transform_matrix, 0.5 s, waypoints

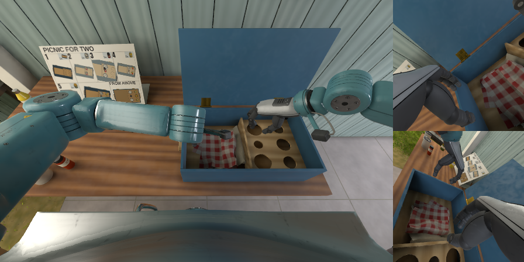R 386 -205 222, 0 0 -100, 58 82 0, 24, tips 15 27 124, 21 67 126, 4 66 125. L 385 11 188, -3 -1 -100, -99 -10 3, 64, tips 15 -7 124, 22 -86 125, 4 -87 126. Base. Head 0 57. Camera 113 0 628, 54 0 -84, 0 -100 0
right matrix: -0.818 0.575 -0.002 0.386 0.575 0.818 0.003 -0.205 0.004 0.002 -1.000 0.222; gripper: 0.024; thumb: 0.015 0.027 0.124; index: 0.021 0.067 0.126; middle: 0.004 0.066 0.125
left matrix: 0.100 -0.995 -0.026 0.385 -0.995 -0.100 -0.007 0.011 0.004 0.027 -1.000 0.188; gripper: 0.064; thumb: 0.015 -0.007 0.124; index: 0.022 -0.086 0.125; middle: 0.004 -0.087 0.126
base: 0.000 0.000 0.000
head: -0.001 1.001

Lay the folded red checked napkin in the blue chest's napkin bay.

right matrix: -0.818 0.575 -0.001 0.386 0.575 0.818 0.004 -0.204 0.004 0.003 -1.000 0.222; thumb: 0.015 0.027 0.125; middle: 0.004 0.067 0.125
left matrix: 0.359 -0.933 -0.027 0.378 -0.933 -0.359 -0.008 -0.017 -0.002 0.028 -1.000 0.117
head: -0.003 0.998
